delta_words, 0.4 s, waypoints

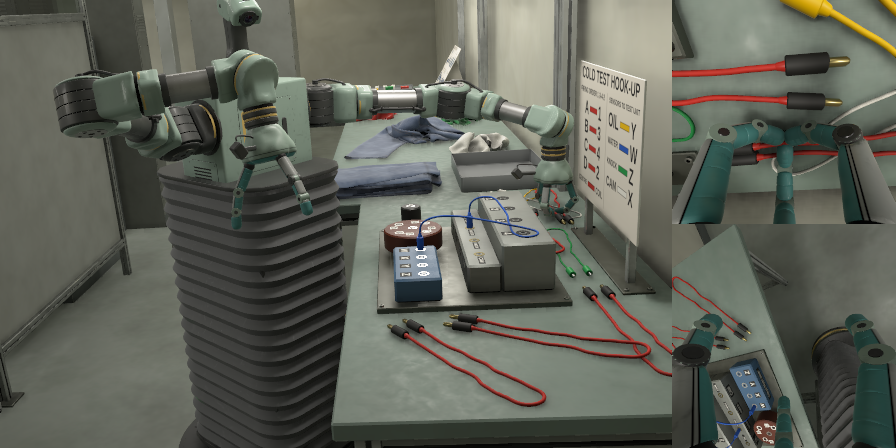R -118 333 1179, 15 97 -21, -56 26 79, 142, tips 0 -82 147, 71 41 147, -71 41 147. L 516 556 1739, 0 100 0, -38 0 93, 4, tips 0 9 131, 8 -4 131, -11 -5 130. Base. Camera 561, -2 29 96, 100 8 0

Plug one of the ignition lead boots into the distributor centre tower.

R right 0 tipaway 0t500500500i500500500m500500500 L left 49 up 49 away 7 cw 4 close 4t500492495i489505492m511505493 B500500500
